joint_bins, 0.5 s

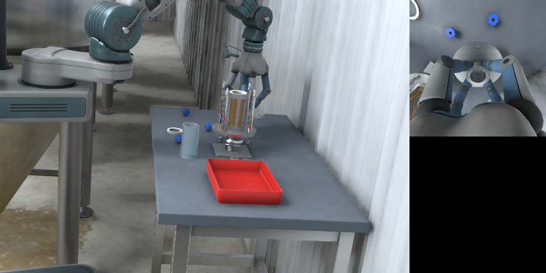R joints 30 -45 46 78 0 56 30, 657 42 101, -1 0 -100, 97 -26 -1, 32, tips 0 -25 156, 26 0 156, 0 26 156, -25 0 156. Torso joints 587. Camera -151 -1603 577, 36 88 -31, 93 -35 10

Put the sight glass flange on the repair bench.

126 131 147 129 128 108 128 28 128 128 128 128 128 128 128 128 128 128 128 128 128
